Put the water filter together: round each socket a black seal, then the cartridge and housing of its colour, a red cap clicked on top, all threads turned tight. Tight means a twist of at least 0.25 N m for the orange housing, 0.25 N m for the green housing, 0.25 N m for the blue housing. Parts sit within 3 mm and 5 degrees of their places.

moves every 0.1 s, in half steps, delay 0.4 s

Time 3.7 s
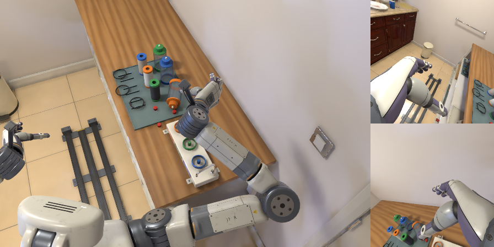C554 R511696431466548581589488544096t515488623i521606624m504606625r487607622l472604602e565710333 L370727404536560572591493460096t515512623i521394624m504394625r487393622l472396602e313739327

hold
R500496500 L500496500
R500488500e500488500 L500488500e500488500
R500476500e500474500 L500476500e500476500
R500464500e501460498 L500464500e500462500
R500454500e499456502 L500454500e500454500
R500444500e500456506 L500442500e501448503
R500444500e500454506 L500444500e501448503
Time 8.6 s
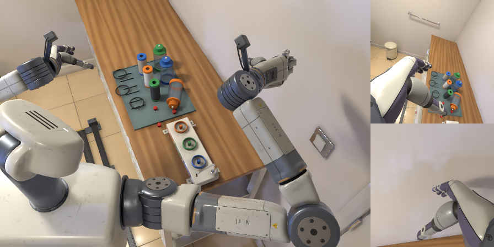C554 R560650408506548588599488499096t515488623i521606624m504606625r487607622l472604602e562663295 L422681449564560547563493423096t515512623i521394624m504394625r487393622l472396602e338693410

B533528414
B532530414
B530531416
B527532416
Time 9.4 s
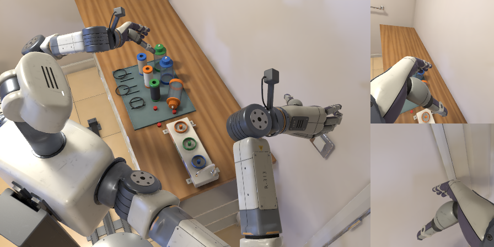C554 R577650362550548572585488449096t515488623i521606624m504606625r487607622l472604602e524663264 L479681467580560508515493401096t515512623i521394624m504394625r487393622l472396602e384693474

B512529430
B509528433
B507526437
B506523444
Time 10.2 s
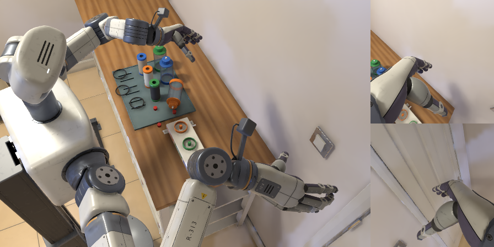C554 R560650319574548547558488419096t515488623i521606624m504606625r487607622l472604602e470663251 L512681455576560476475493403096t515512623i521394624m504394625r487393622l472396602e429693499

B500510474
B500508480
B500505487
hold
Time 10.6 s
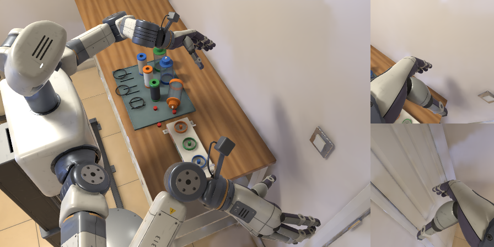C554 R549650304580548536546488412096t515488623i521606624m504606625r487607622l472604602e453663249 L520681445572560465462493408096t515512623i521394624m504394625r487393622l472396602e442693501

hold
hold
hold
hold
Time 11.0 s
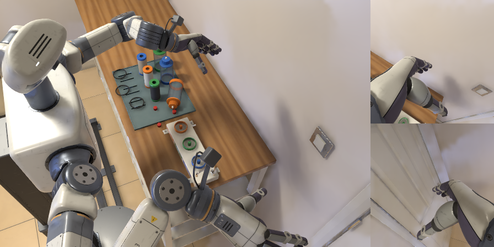C554 R545650300582548532542488410096t515488623i521606624m504606625r487607622l472604602e446663249 L522681442571560462458493410096t515512623i521394624m504394625r487393622l472396602e447693501

hold
hold
L499502502
L499508502501504503500
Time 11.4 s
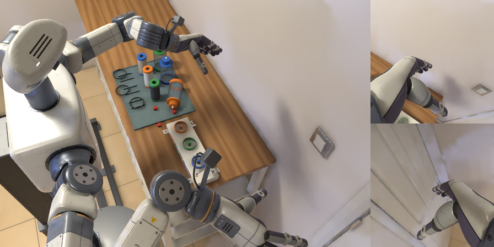C554 R545650300582548532542489410096t515488623i521606624m504606625r487607622l472604602e447663249 L522681442571560462458493410096t515512623i521394624m504394625r487393622l472396602e446693501

L498516506504506508500e496516501
L497522509504508512500e493524502
L496530513506512515500e489532503
L492538516507516517500e484538503
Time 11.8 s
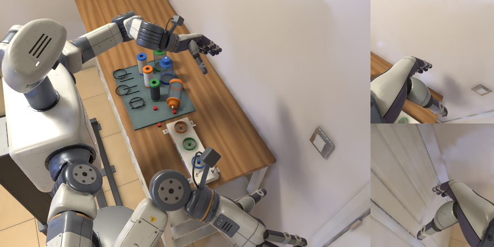C554 R545650300582548532542488410096t515488623i521606624m504606625r487607622l472604602e447663249 L522681442570560462457493410096t515512623i521394624m504394625r487393622l472396602e446693501

L489548520508520520500e480546504
L486552523510524520500e473550506
L483558526510526520500e467554506
L480562529510530522500e463558503
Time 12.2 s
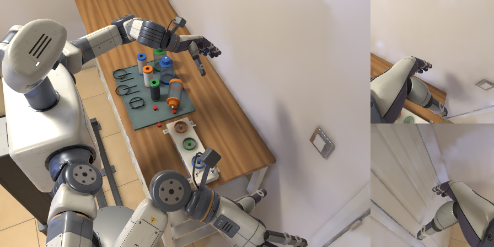C554 R545650300582548532542488410096t515488623i521606624m504606625r487607622l472604602e447663249 L521687445561568459451492413096t515512623i521394624m504394625r487393622l472396602e444699502

L474568534510534522500e458562501
L469572536510538522500e451562501
L462576540510540520500e445564501
L457578543511544518500e439562499
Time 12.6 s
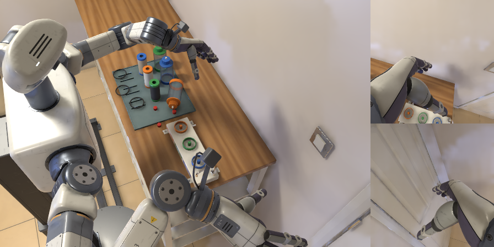C554 R545650300582548532542489410096t515488623i521606624m504606625r487607622l472604602e447663249 L518697449546577456440490421096t515512623i521394624m504394625r487393622l472396602e438709502

L451578545510546516500e434560497
L446578550510546514500e428556495
L439578551509548511500e422554493
L434576552508550507500e418548492
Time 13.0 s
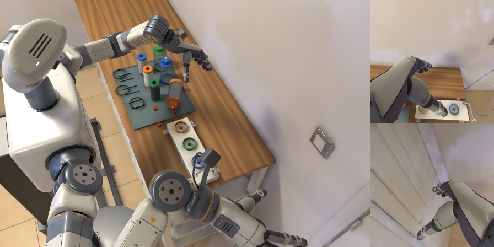C554 R545650300582548532542488410096t515488623i521606624m504606625r487607622l472604602e447663249 L510711456522585452423485438096t515512623i521394624m504394625r487393622l472396602e427722503

L429574555508550503500e414542493
L425572555509550499500e410536491
L422568557509548497500e411528490
L421564556511548493500e411522490
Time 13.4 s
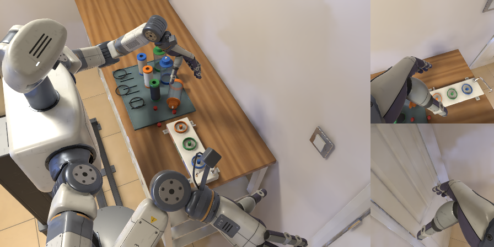C554 R545650300582548532542488410096t515488623i521606624m504606625r487607622l472604602e447663249 L498727466499589454409481464096t515512623i521394624m504394625r487393622l472396602e413732501

L419558555511546491500e413514490
L421552554512544489500e415508489
L421546554513544487500e417500490
L424540551513542485500e422494489
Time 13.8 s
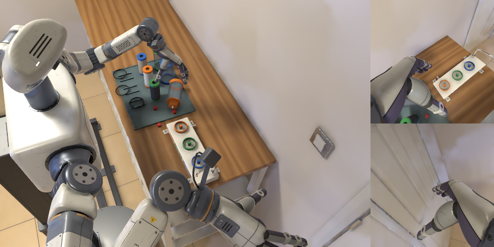C554 R545650300582548532542488410096t515488623i521606624m504606625r487607622l472604602e447663249 L481742478485592463401483499096t515512623i521394624m504394625r487393622l472396602e395738499

L426534547513540485500
L431528545513536485500
L436522542513534485500e439484493
L443516540513532485500e444480496
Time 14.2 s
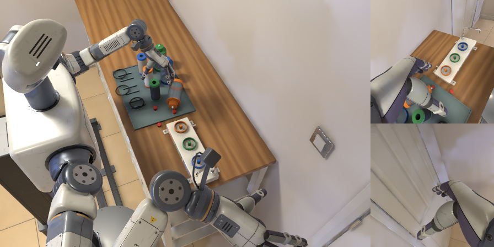C554 R545650300582548532542488410096t515488623i521606624m504606625r487607622l472604602e447663249 L467751488484595473403490523096t515512623i521394624m504394625r487393622l472396602e378739497

L448514538513530487500e450478498
L454510531513526487500e457480496
L462506527512522489500e463482496
L467504523511520491500e469482498
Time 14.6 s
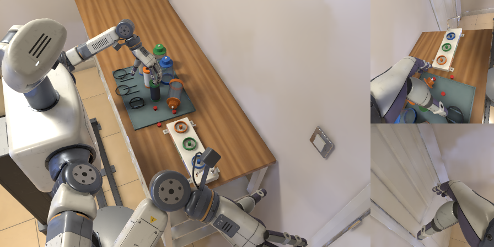C554 R545650300582548532542488410096t515488623i521606624m504606625r487607622l472604602e447663249 L453757498490599487412497548096t515512623i521394624m504394625r487393622l472396602e366736495

L472502520509516492500e475484498
L478502516506514494500e480488498
L484502511506510496500e485490499
L492500506503506497500e491494501
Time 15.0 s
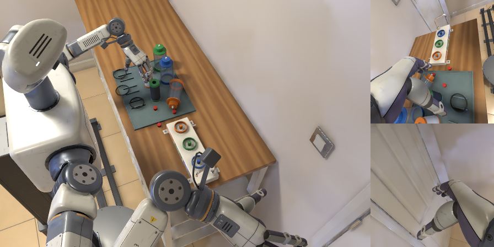C554 R545650300582548532542488410096t515488623i521606624m504606625r487607622l472604602e447663249 L446758503496600495420500560096t515512623i521394624m504394625r487393622l472396602e358732494

hold
hold
L500500500
hold
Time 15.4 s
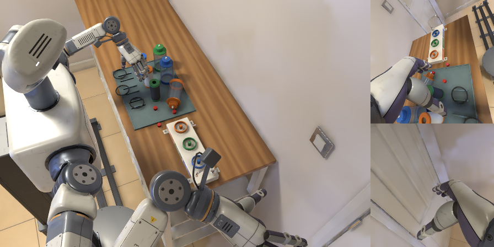C554 R545650300582548532542488410096t515488623i521606624m504606625r487607622l472604602e447663249 L442758506500600500425500566096t515512623i521394624m504394625r487393622l472396602e355730494

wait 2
Lr500504501
Li501500500m501500500r500524499l501512505
Li502500500m502500500r501557481l505543504
Li502500500r502558455l507562480
Lr503536451l505548456
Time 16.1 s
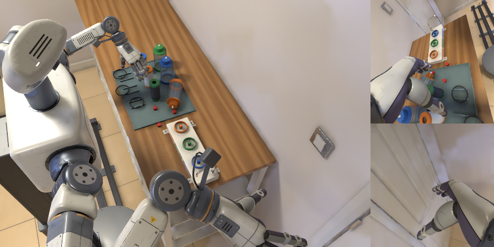C554 R545650300582548532542488410096t515488623i521606624m504606625r487607622l472604602e447664249 L442758507500600500426500567096t515512623i521394624m504394625r487394622l472396602e354730494

Lr501510470l503520459
Lr501501490
Ll500499492
L500506500500504500500t500495501i500508501m500505500r500499495
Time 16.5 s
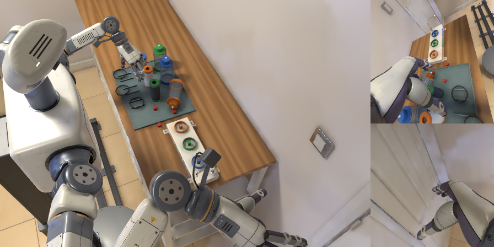C554 R545650300582548532542488410096t515488623i521606624m504606625r487607622l472604602e447664249 L442758507500600500426500567096t515512623i523395624m506394625r489459580l478460584e354730494

L500526500500514500500l500499497
L499548502500526500500t500495501m500505500
L499566502500536500500t500496500m500505500
L500576500502540501500t500493501i500503500m500503500r500500499
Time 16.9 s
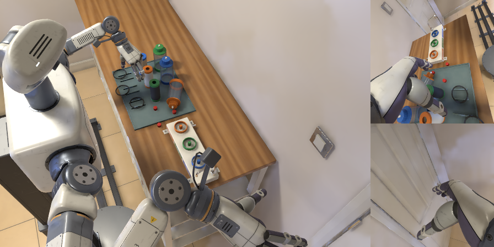C554 R545650300582548532542488410096t515488623i521606624m504606625r487607622l472604602e447664249 L442759507500600500426500567096t515511623i523397625m506395625r490460569l479461561e355730494

L500578500502542501500t500498500i501500500r500501500
L498578499500542500500m500501500r500501500
L498576499500544500500r500500501
L500578500500542500500r500499500
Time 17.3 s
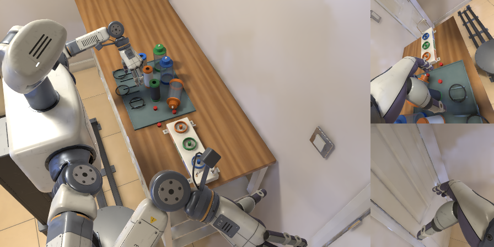C554 R545650300582548532542488410096t515488623i521606624m504606625r487607622l472604602e447664249 L442772507500600500445500584085t515503625i523404625m506402625r490460566l479461559e358731496

L500578500502542501500
L500574500500540500500
L500564500500536500500
L500550500500528500500
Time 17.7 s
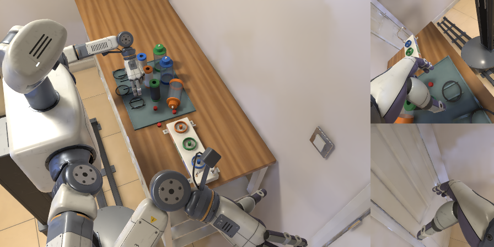C554 R545650300582548532542488410096t515488623i521606624m504606625r487607622l472604602e447664249 L441786507500600500469500595086t515504624i524403625m506402625r490460566l479461559e365733498

L498528499502516501500
hold
L500500500
hold
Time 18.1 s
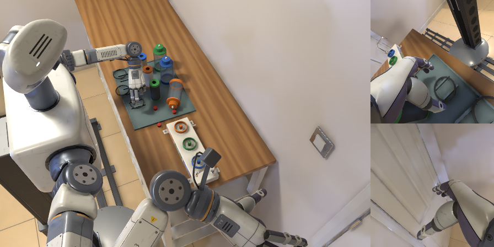C554 R545650300582548532542488410096t515488623i521606624m504606625r487607622l472604602e447664249 L441799507500600500494500600086t515504624i524403625m506402625r490460566l479461559e372736498

hold
L502514501498500499500
L502534501
L501542498498500499500
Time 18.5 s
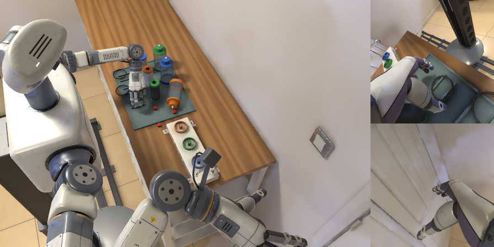C554 R545650300582548532542488410096t515488623i521606624m504606625r487607622l472604602e447664249 L441800507499600501495499600086t515504624i524403625m506402625r490460566l479461559e373736498

L500538500
L500532500
L500530500
L500522500
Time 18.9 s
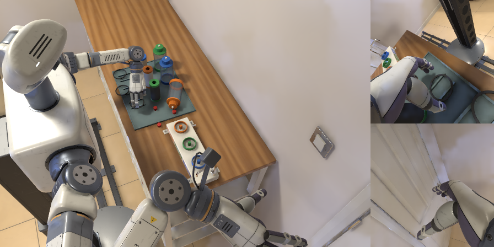C554 R545650300582548532542488410096t515488623i521606624m504606625r487607622l472604602e447664249 L441805507500600500495500600086t515504624i524403625m506402625r490460566l479461559e375738497

hold
hold
hold
Lt500491500i500508500m500508500
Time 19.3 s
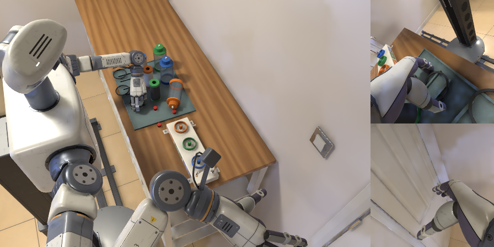C554 R545650300582548532542488410096t515488623i521606624m504606625r487607622l472604602e447664249 L441811507500600500495500600086t515504624i524403625m506402625r490460566l479461559e377740496

Lt500488500i500512500m500512500
Lt500498500i499500500m500501500
Lt500496500i499501500m500502500r500500498l500500499
L500496500t500495500i500502500m500502500r500500497l500500497
L500488500r500500497
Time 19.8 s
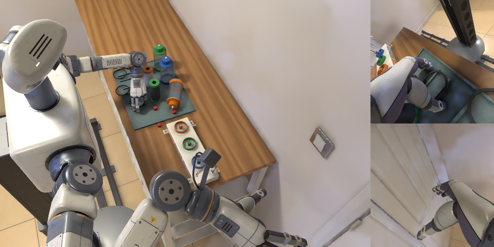C554 R545650300582548532542488410096t515488623i521606624m504606625r487607622l472604602e447664249 L441811507500600500495500600071t515496624i524410625m506410625r490460566l479461559e377740496

L500478500i500503500r500500497l500500498
L500468500t500497500i500503500m500503500l500499498
L500466500t500497500i500503500r500499498
L500478500t500496500i500503500m500503500
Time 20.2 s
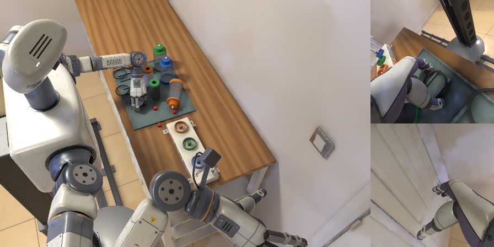C554 R545650300582548532542488410096t515488623i521606624m504606625r487607622l472604602e447664249 L441810507500600500495500600067t515493624i524411625m506411625r490460563l479461557e376740496

hold
Lt500496500i500503500m500503500
hold
Lt500499500
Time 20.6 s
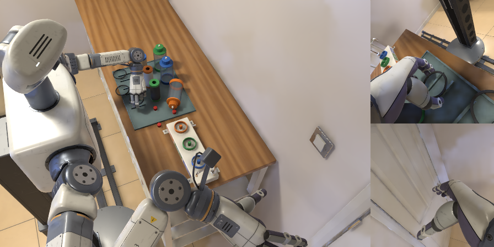C554 R545650300582548532542488410096t515488623i521606624m504606625r487607622l472604602e447664249 L441804507500600500495500600062t515491624i524414625m506414625r490459561l478460555e374738497

L513492485t500499500i500502500r500500501l501501501
L531484462
L552474439m501501500r500501502l501501502
L565470425
L571468418499500497500r500500502
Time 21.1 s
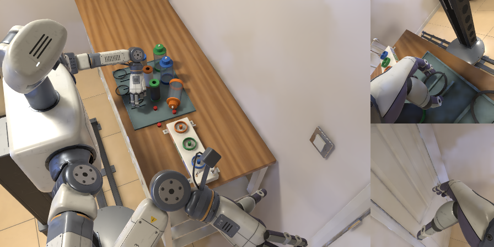C554 R545650300582548532542488410096t515488623i521606624m504606625r487607622l472604602e447664249 L442804506500600500495500600057t515488624i524417625m506416626r490459561l478460555e375738497

L572472414l500500501
L572478414
L575482413
L575488413
